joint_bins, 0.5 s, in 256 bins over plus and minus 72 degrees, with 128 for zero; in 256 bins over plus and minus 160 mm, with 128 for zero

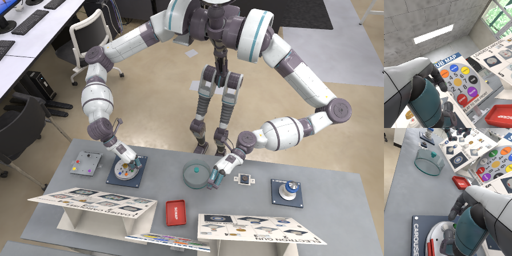R joints 78 51 -71 95 96 -54 -42, 702 -173 50, 2 4 -100, 27 96 4, 12, tips 23 35 132, 26 80 135, 9 55 82. L joints 41 64 -44 125 -28 -40 88, 702 249 174, 76 -13 -64, -63 12 -77, 14, tips 24 -34 133, 26 -83 136, 9 -54 93. Torso joints 513. Camera 1058 344 1104, -53 -26 -81, -42 91 -2

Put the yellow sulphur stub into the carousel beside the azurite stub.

130 133 132 113 138 125 118 26 129 129 129 128 127 128 128 128 132 128 128 128 128 128 128 128 31 128 128 128 128 128 128 128 128 128 128
